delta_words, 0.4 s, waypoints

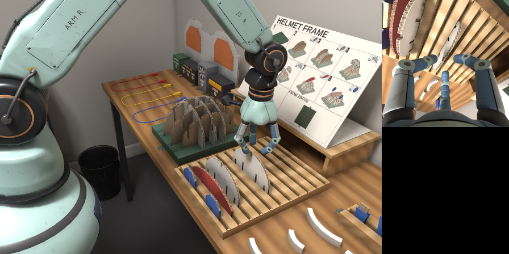R 164 486 676, 0 100 1, 88 0 48, 38, tips 0 -27 146, 24 14 147, -23 13 147. Base. Camera 587, -1 53 85, 100 1 0

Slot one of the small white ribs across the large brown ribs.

R down 22 tipaway 1 close 13t500507500i494496500m508495499 B500499500
